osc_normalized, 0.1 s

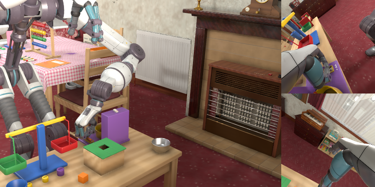R 773 -166 602, 0 0 -100, 100 0 0, 119, tips 21 -14 152, 30 130 154, 6 130 155. L 455 73 23, 2 14 -99, -7 99 14, 0, tips 25 -49 132, 28 -65 135, 9 -54 89. Camera 1652 -809 784, -65 68 -33, 71 70 3

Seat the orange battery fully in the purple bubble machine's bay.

[0.000, 0.000, 0.000, 0.000, 0.000, 0.000, -1.00, 0.000, 0.000, 0.000, 0.000, 0.000, 0.000, 0.000, 0.000, 0.000, 0.000, 0.000, 0.000, 0.000, 0.000, 0.000, 1.00, 0.000, 0.000, 0.000, 0.000, 0.000, 0.000, 0.000, 0.000, 0.000]
